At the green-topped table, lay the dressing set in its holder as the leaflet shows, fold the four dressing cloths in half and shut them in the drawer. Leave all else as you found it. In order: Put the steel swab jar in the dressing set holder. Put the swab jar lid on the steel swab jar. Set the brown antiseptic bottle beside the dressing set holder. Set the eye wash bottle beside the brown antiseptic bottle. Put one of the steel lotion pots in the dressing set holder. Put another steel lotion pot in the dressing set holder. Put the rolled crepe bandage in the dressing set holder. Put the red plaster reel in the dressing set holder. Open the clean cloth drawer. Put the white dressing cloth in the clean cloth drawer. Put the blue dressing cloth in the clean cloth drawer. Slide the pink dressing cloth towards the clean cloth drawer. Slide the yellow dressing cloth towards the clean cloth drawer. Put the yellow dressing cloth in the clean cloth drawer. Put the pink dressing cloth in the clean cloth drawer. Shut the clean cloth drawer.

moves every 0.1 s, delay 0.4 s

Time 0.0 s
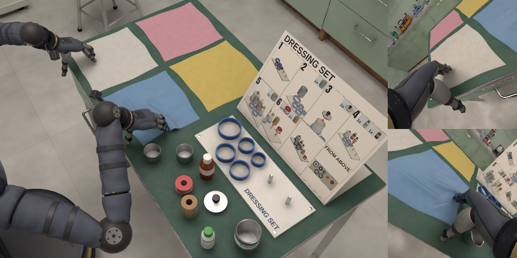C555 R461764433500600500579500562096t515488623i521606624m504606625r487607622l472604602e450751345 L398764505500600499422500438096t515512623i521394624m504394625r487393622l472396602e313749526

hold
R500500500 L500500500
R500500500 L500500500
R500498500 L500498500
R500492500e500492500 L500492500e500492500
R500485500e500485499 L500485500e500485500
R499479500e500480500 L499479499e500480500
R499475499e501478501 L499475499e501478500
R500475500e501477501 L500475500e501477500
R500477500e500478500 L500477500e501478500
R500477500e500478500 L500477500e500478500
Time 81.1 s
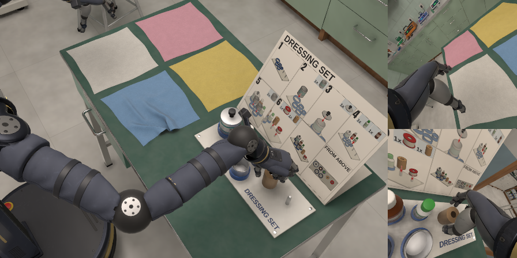C555 R556754392500600500600500505062t515508625i524585626m506585626r490541564l479539558e467707342 L419729522500600499422500438096t515512623i521394624m504394625r487393622l472396602e335713543

R499491500
R499484500
R498479499
R495477498
R489479497
R479485494501501500500
R468491491501502500500
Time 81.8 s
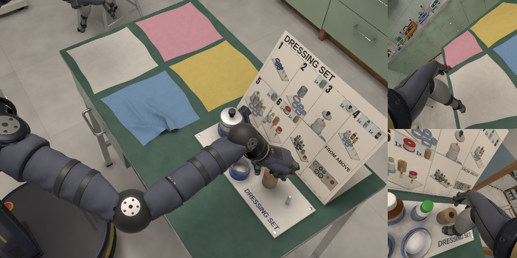C555 R556750392500600500600500505068t515505625i524588626m506588625r490540566l479539560e467706341 L419729522500600499422500438096t515512623i521394624m504394625r487393622l472396602e335713543

R460496490500502500500
R456499490
R454502493500502501500
R454505497
R454507500500502501500
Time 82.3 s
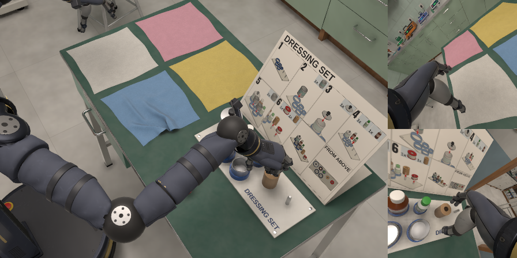C555 R547741389500600500600500504068t515505625i524588626m506588625r490540566l479539560e463702333 L419729522500600499422500438096t515512623i521394624m504394625r487393622l472396602e335713543

R454509502
R454510504500502501500
R454510504
R457510504500501501500
R461511503500501501500
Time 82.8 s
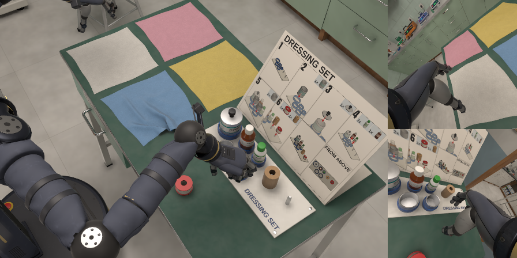C555 R523742386501600500600499500068t515505625i524588626m506588625r490540566l479539560e452695318 L419729522500600499422500438096t515512623i521394624m504394625r487393622l472396602e335713543

R471514503500501501500
R482517502
R492520501
R497522500
R499521500
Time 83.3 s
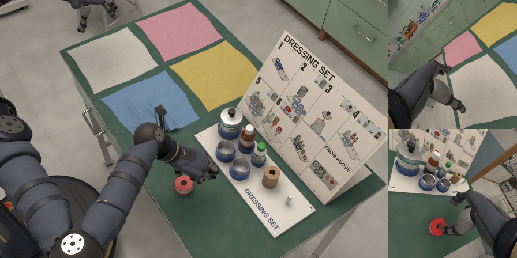C555 R499748387501600500600499498068t515505625i524588626m506588625r490540566l479539560e446689312 L419729522500600499422500438096t515512623i521394624m504394625r487393622l472396602e335713543

R499519500
R499514500
R499509500
hold
hold
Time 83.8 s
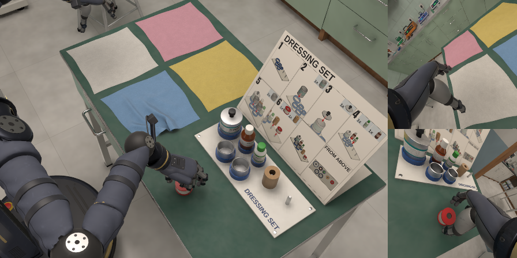C555 R494758388500600500600500497068t515505625i524588626m506588625r490540566l479539560e447690312 L419729522500600499422500438096t515512623i521394624m504394625r487393622l472396602e335713543

R500500500
hold
Rt500503500i500497500m500496500
Rt500511500i500489500m500488500
Ri500489500m500488500
Rt500510500i500489500m500488500
Rt500509500i500488500m500487500
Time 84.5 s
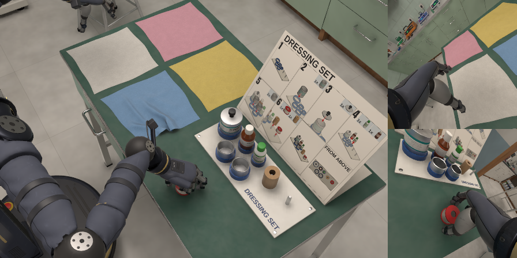C555 R493763388500600500600500497068t515505625i524588626m506588625r490540566l479539560e447692313 L419729522500600499422500438096t515512623i521394624m504394625r487393622l472396602e335713543

Rt500509500i500488500m500489500
Rt500498500i500494500m500499500
Rt500503499i500499499m500497498
Rt501510498i499497499m500495498r500500498l500501498
Rt501516497i499496498m500493497r500500497l501500497
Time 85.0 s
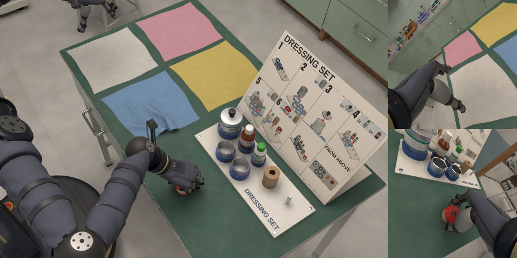C555 R494763388500600500600500497039t515518625i524571626m506572626r490540566l479539560e447692313 L419729522500600499422500438096t515512623i521394624m504394625r487393622l472396602e335713543

Rt501512498i499496499m500495498l501501497
Rt500512498i499494499m500493498r500500497l501501497
Rr500500497
Rl500500498
Rr500500497l500500498
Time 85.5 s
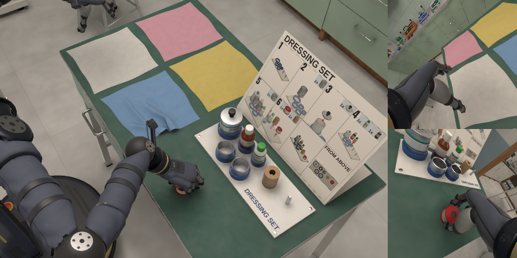C555 R493763388500600500600500497037t515518624i524570625m506571626r490540564l479539558e447692313 L419729522500600499422500438096t515512623i521394624m504394625r487393622l472396602e335713543

R500499500
R500496500r500500497l500501498
R500491500
R500484500
R500478500t501511499r499501499l500501498
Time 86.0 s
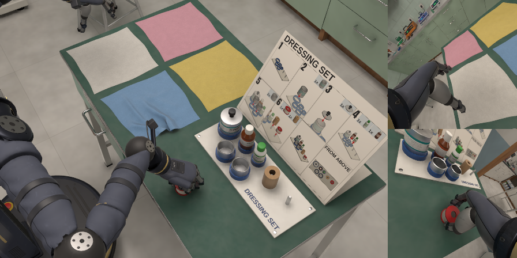C555 R493763388500600500600500497037t515518624i524569626m507571626r491540560l479540554e447692313 L419729522500600499422500438096t515512623i521394624m504394625r487393622l472396602e335713543

R502474500
R506474498
R514479496i500495499r500501499
R522485495
R531491493
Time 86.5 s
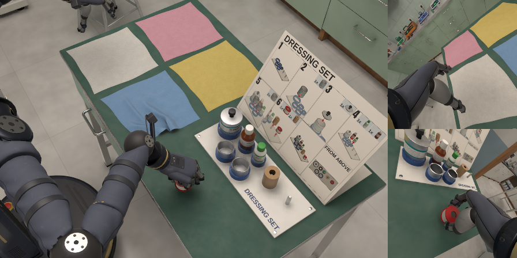C555 R494755388500600500600500497037t515518624i524569626m507571626r490540557l479541552e446690312 L419729522500600499422500438096t515512623i521394624m504394625r487393622l472396602e335713543

R537495492t502512498r500502499
R539497491
R540497490500499499500t502513498m499493498
R540497490t501515498i499494499m499492498
R540498491t501516497i499493498m499491497
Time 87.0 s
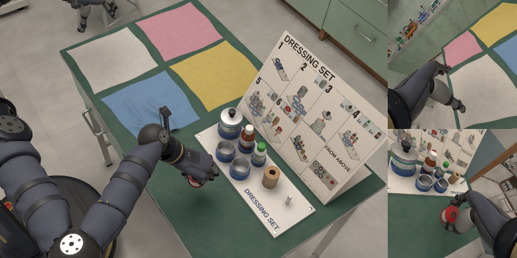C555 R505746385500600500600500497037t515518625i524569626m507571626r490542556l478542551e446689312 L419729522500600499422500438096t515512623i521394624m504394625r487393622l472396602e335713543

R540498491
R540498490
R540498490500499499500
R540497491e515506517
R540497491e516506520
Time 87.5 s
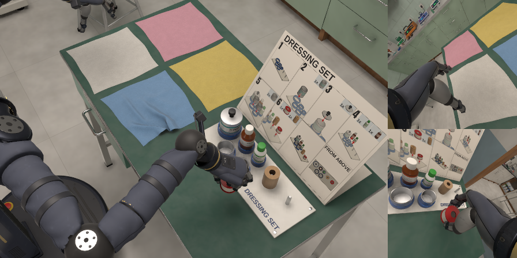C555 R527745380499600500600501498036t516518625i524569626m506570626r490543556l478542551e451694317 L419729522500600499422500438096t515512623i521394624m504394625r487393622l472396602e335713543

R539497491
R537500492499499500500
R534500493
R527503497500500499500
R520506500
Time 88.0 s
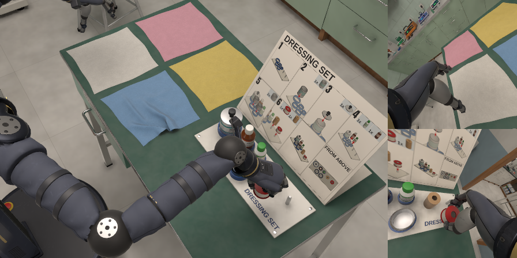C555 R549744376499600500600501499036t516518625i524569625m506570626r490543556l478542551e459699326 L419729522500600499422500438096t515512623i521394624m504394625r487393622l472396602e335713543

R514508502
R510508504t500513498i499494499m500493498
R506506503t499511498i499495499m501494498
R504504502
Rt500511498
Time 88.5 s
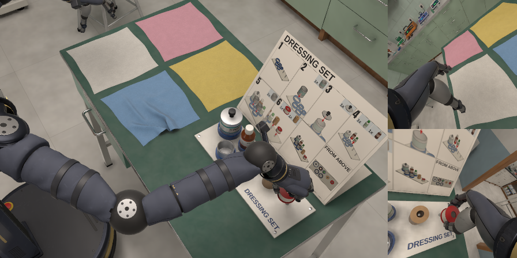C555 R564746374499600500600501500036t516518625i524569625m506570626r490543556l478542551e467703339 L419729522500600499422500438096t515512623i521394624m504394625r487393622l472396602e335713543

hold
hold
R500502501
R500504501
R500507501
R500509501
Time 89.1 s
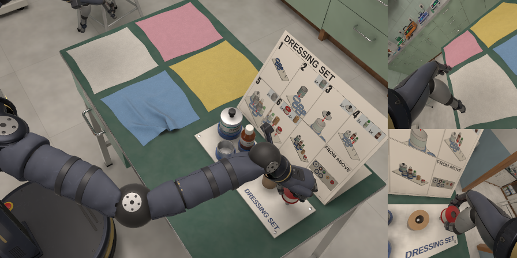C555 R567748375500600500600500500037t515518624i524569625m507571626r490543556l478542551e469704343 L419729522500600499422500438096t515512623i521394624m504394625r487393622l472396602e335713543

R500511501
R500512500
R499513500
R499513500
R500513500t502512498
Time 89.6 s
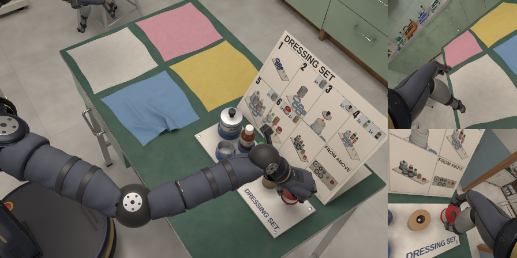C555 R567751375500600500600500500037t515518624i524569625m507571626r490543556l478542551e469705344 L419729522500600499422500438096t515512623i521394624m504394625r487393622l472396602e335713543

R500512499
R500509500
R500506500
R500503500
hold
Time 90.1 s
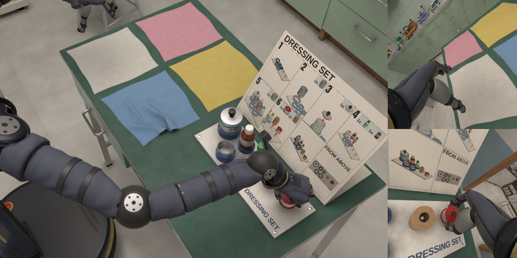C555 R567758375500600500600500500037t515518624i524569625m507571626r490543556l478542551e468708344 L419729522500600499422500438096t515512623i521394624m504394625r487393622l472396602e335713543

hold
Rt501509499i499496499m499495499
Rt500503500i500499500m500498500
Rt500499500i500501500m500501500
Rt500498500i500502500m501502500
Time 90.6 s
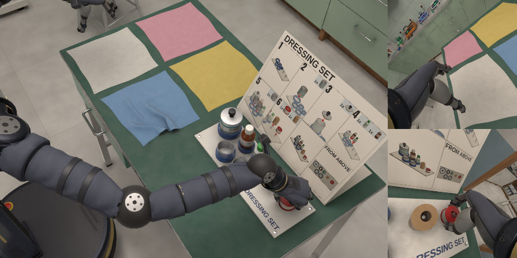C555 R567761375500600500600500500037t516518624i524569625m507571626r490543556l478542551e468709345 L419729522500600499422500438096t515512623i521394624m504394625r487393622l472396602e335713543

Rt500497500i500503500m500503500
Rt500496500i500504500m500504500
Rt500489500i500514500m500513500r500498504l500498504
Rt500489500i500516500m500515500r500499504l500499503
Rt500493500r500498507l501498506
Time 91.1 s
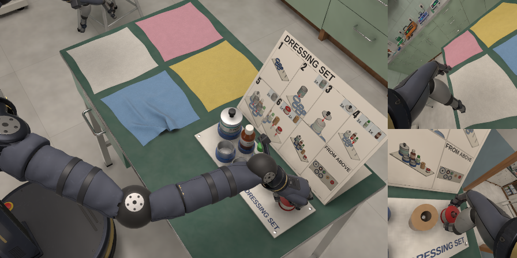C555 R567761375500600500600500500041t516516625i524571626m507572626r490543556l478542551e468709345 L419729522500600499422500438096t515512623i521394624m504394625r487393622l472396602e335713543

Rr500500504
Rr500500504l500500503
Rr500500502l500500502
Rr500500502l500500502
hold
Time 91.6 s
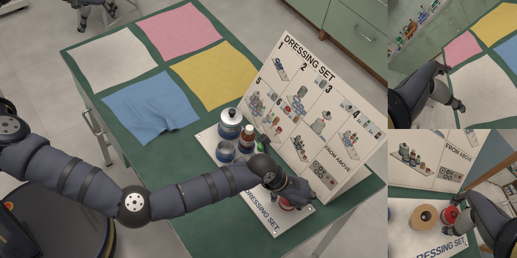C555 R567761375500600500600500500068t515505625i524588626m507588626r490541561l479540555e468709345 L419729522500600499422500438096t515512623i521394624m504394625r487393622l472396602e335713543

Rr500499501
Rr500499501
R499497500
R499492500
R500485500
R500479499
R499475499
R497474500
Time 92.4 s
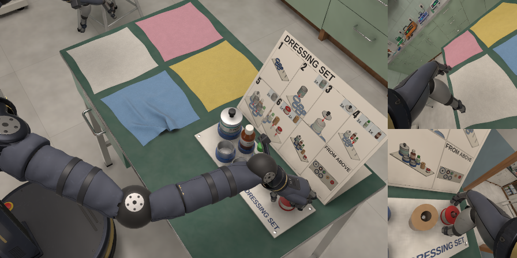C555 R567761375500600500600500500069t515505625i524588626m507589626r490540565l479539559e468708345 L419729522500600499422500438096t515512623i521394624m504394625r487393622l472396602e335713543

R491473501500498500500
R485473501500497500500
R476473501500497500500
R469474502500496500500
R467475502500495501500
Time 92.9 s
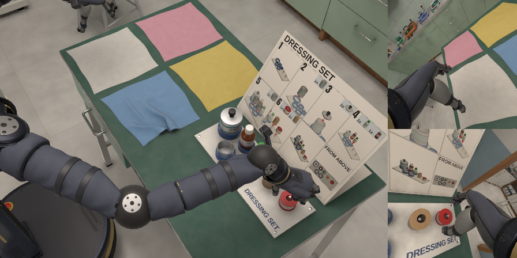C555 R567750375500600500600500500069t515505625i524588626m507589626r490540566l479539559e468705343 L419729522500600499422500438096t515512623i521394624m504394625r487393622l472396602e335713543

R469478502500495501500
R477484502
R485490501501498501500
R493496501
R498499500
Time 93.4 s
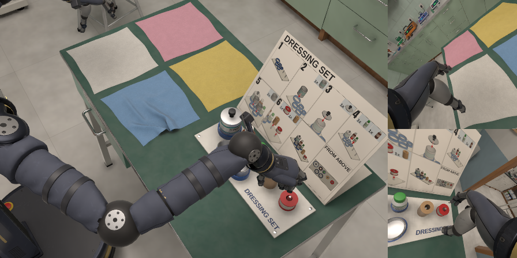C555 R553735376500600500600500507069t515505625i524588626m507589626r490540566l479539559e462699330 L419729522500600499422500438096t515512623i521394624m504394625r487393622l472396602e335713543

hold
hold
B499500500
B492500500
B480500500
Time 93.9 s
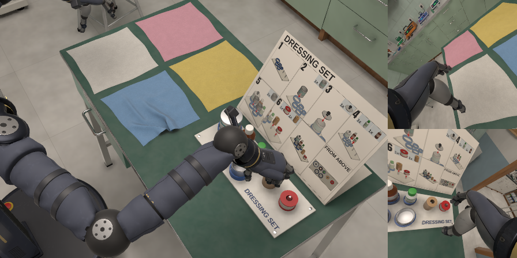C555 R546730376500600500599500510069t515505625i524588626m507589626r490540566l479539559e459697325 L419729522500600499422500438096t515512623i521394624m504394625r487393622l472396602e335713543

B466500500
R496497497500500499500 B454500499
B446500499
B441500500
B440500500
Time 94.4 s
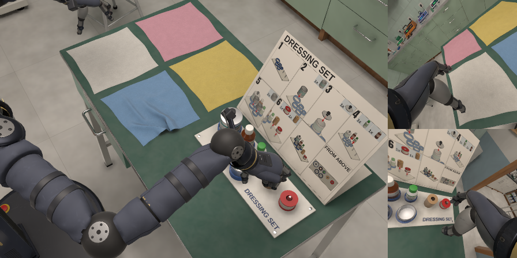C555 R542731374499600500599501511069t515505625i524588626m507589626r490540566l479539559e456697323 L415730520500600499422499438096t515512623i521394624m504394625r487393622l472396602e331713541

B443500500
B450500500
B460500500
B473500500
B487500500
